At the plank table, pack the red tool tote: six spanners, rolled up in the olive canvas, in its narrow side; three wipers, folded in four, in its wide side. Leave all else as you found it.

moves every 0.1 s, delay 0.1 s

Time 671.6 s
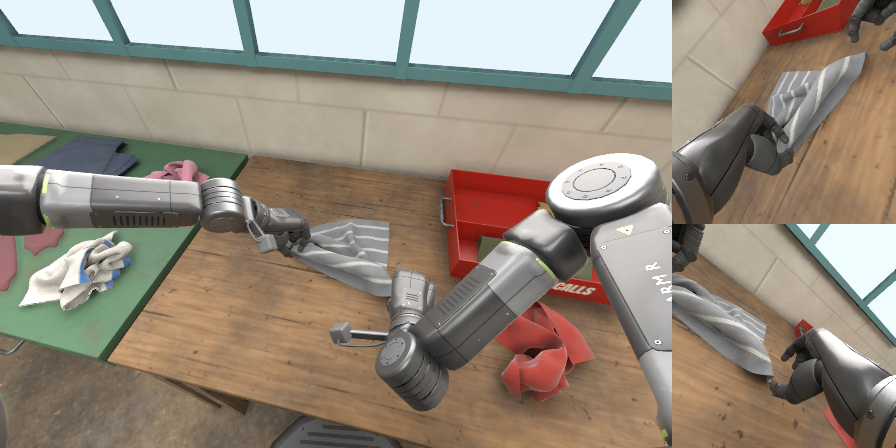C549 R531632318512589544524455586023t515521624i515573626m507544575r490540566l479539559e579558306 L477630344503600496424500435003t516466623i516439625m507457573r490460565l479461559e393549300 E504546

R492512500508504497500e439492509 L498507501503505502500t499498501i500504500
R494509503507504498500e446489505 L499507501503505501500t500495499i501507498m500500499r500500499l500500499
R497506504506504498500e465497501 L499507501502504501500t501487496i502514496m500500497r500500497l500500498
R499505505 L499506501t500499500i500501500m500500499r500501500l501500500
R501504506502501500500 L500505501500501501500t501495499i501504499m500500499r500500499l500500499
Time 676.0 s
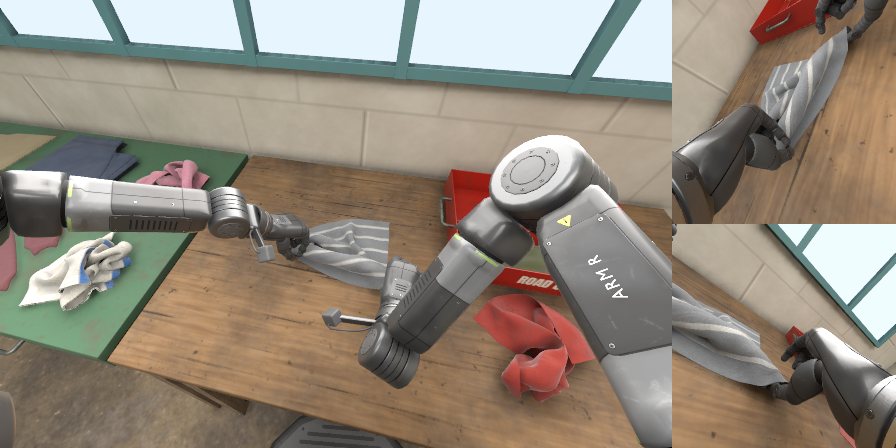C549 R533635330520581554528442577024t514519625i515572626m507544575r490540566l479539559e562554310 L476638347500600500418500442000t515463625i516444625m506457574r490460566l479461559e395552302 E504546

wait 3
R501499499
hold
R502499499
hold
hold
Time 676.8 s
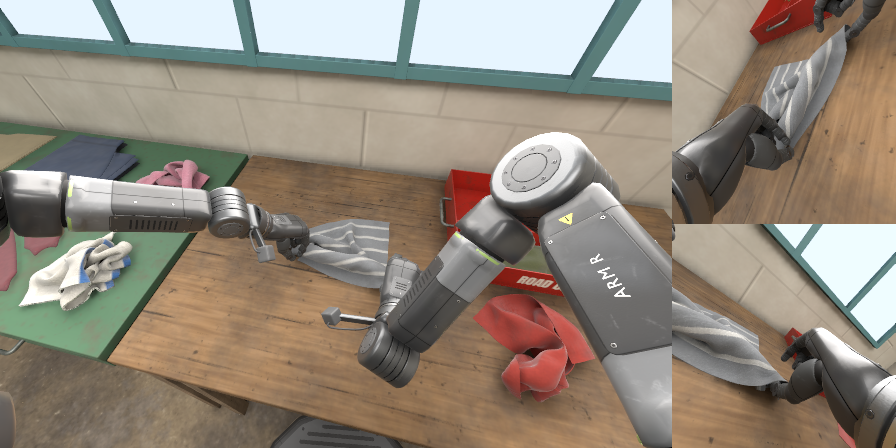C549 R533634330520581555528441576023t515521625i515572626m507544575r490540566l479539559e562553310 L476638347500600500418500442000t515463625i516444625m506457574r490460566l479461559e395552302 E504546

R501499499
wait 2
Rt500503499i500497499
Rt501507499i501493499m500500498r500500499l500501499 L501500498500500501500
R501500498t500504500i500497500m500499500r500500501l500500501
R500501497t500503500i500497500m500500499r500500499l500501500 L500500497499500502500
R500501497t500499500i499500500m500500501r500500501l500500501 L500500497499500502500
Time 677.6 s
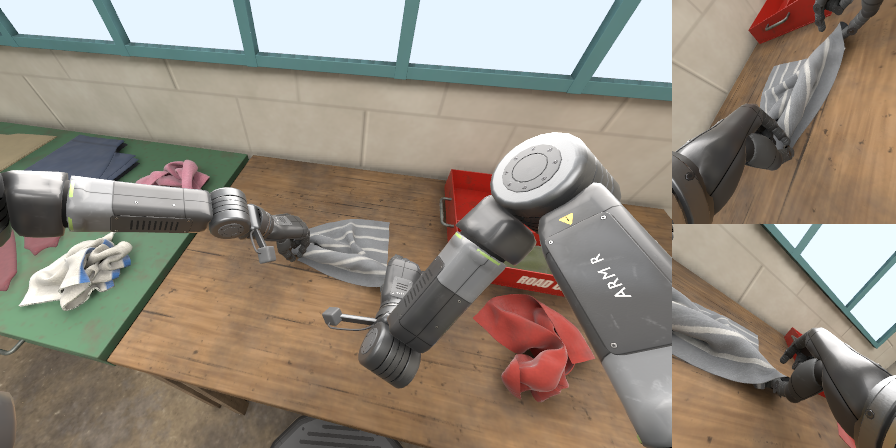C549 R533634330520581555528441576015t515526624i516568625m507543574r490540566l479539559e562553310 L476638347499600499418499442000t515463625i516444625m506457574r490460566l479461559e396552302 E504546

R500501498t500503500i500496500 L500501497498500502500
R500501498 L500501498498500502500
R500501497t500503500i500496500 L501501499499500502500
R500500497t500504500i500496500
R500500497i500496500 L501501499499500501500
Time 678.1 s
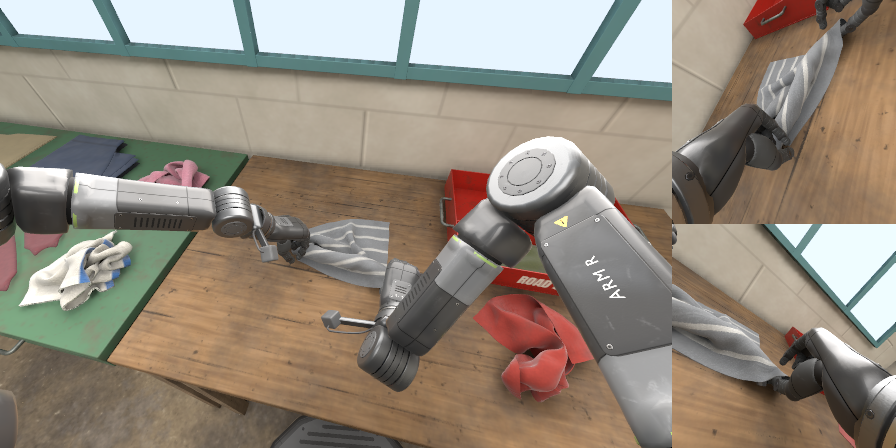C549 R533635329520581555528441576010t515528624i515564625m507544574r490540567l478539560e562555310 L476639346496600497418495442000t515463625i516444625m506457574r490460566l479461559e397551303 E504546

R500501497t500503500i500496500 L501502499499500502500
R500501497t500503500i501496500 L502502499
R500501497t500503500i501496500 L502502499
R500500497t500503500i501496500 L501502500499500501500
Rt500504500i500496500
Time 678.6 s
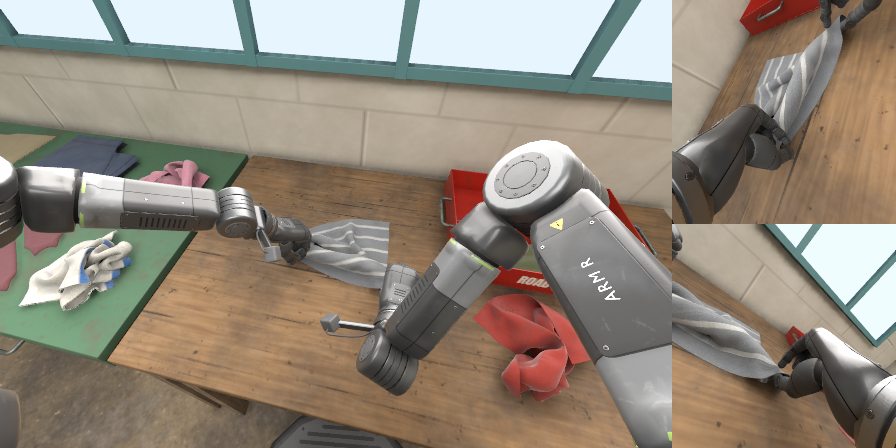C549 R532636328520581555527441576002t515533624i516558625m507544574r490540567l478539560e561556310 L476641346494600496419493442000t515463625i516444625m506457574r490460566l479461559e398552304 E504546

R501500498i500496500 L501501500
Rt499504500i500495500 L501501499
Rt500504500i501495500 L501501499
Rt500504500i501495499
Rt500505500i501494498
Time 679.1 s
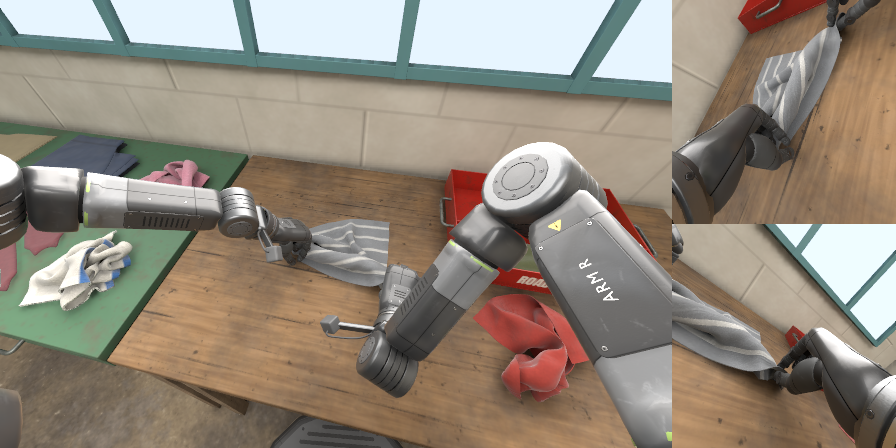C549 R532636328520581555528441576000t515537625i517553626m507544574r490540567l478539560e561556310 L476641346493600495419492442000t515463625i516444625m506457574r490460566l479461559e399552305 E504546

Rt500506500
Rt500507498i500494498r500500499
Rt501516495i502487495m500500497r500500497l501500498 Li499499501
Rt502522492i504481492l501500497
Rt502524491i504481491m500500497r500500497 Li499498501
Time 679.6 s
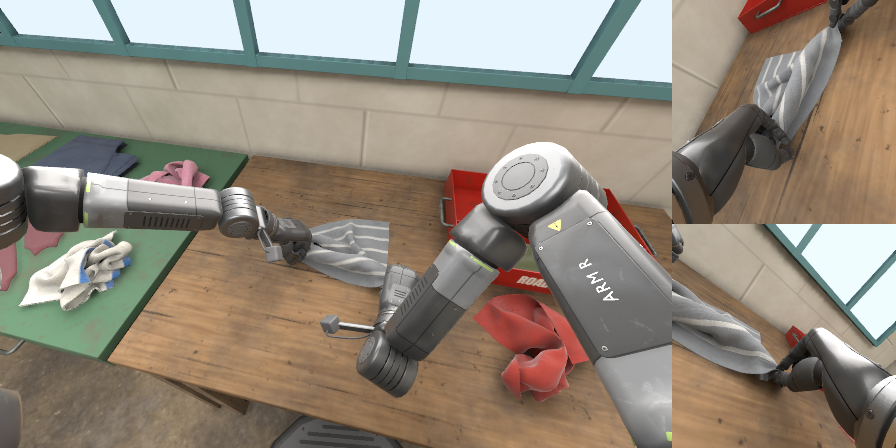C549 R532636328520581555528441576000t514537626i517549625m507544573r490540565l479539559e561556310 L476641346493600495419492442000t515463625i516445625m506457574r490460566l479461559e399552305 E504546

Rm500500497r500500497l501500497 L500501498
Rt505522492m500500497r500500497 L499501495
Rm500500497r500500497l500500498 L498500491i499497501
Rm500500497r500500497l500500498 L496501487
Rm500500497l500500498 L496501485
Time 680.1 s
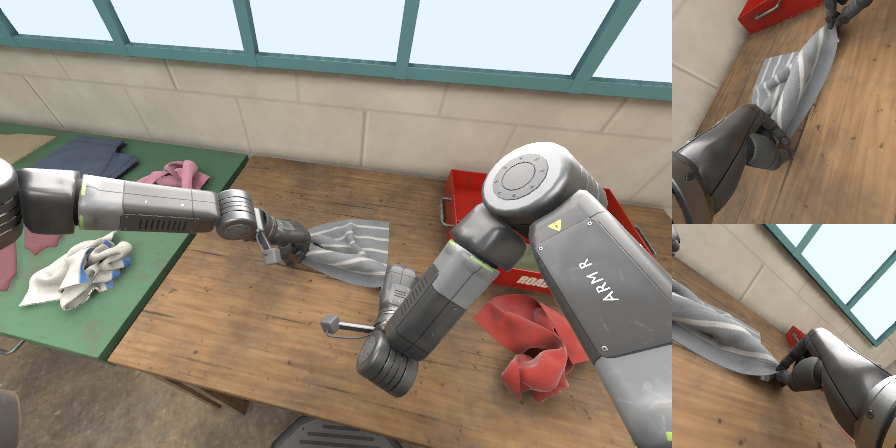C549 R532636328520581555528441576000t511540625i517548624m507544568r490540560l479539555e561556310 L476641344494600495419492442000t515463625i516442626m506457574r490460566l479461559e398552304 E504546

Rm500500497r500501497l500501498 L495501485
Rm500500497l500501498 L495501485i500500499
L495501485i500501499
Rm500501498r500501499l500501499 L495501485e494499495
L495501485
